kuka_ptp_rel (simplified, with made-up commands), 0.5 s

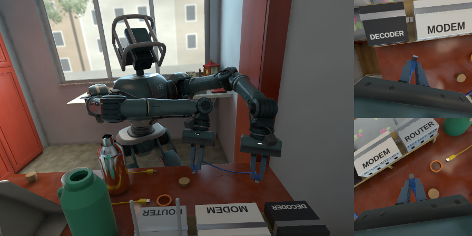R joints 102 -2 -100 79 -103 101 126, 506 6 131, 37 -40 -84, -74 -67 0, 14. L joints 108 16 -122 50 -53 68 -24, 650 138 130, 17 -20 -96, -76 -65 1, 14. Torso joints 268. Base. Camera 972 -292 533, -83 42 -37, 48 88 -6

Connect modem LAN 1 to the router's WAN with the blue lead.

R: PTP_REL {A1 3.78, A2 24.89, A3 -1.11, A4 25.70, A5 -4.90, A6 -6.61, A7 -11.62}
R: GRIP(0.2)
L: PTP_REL {A1 4.41, A2 -2.57, A3 -2.96, A4 6.60, A5 -0.94, A6 -3.26, A7 21.31}
L: GRIP(0.3)
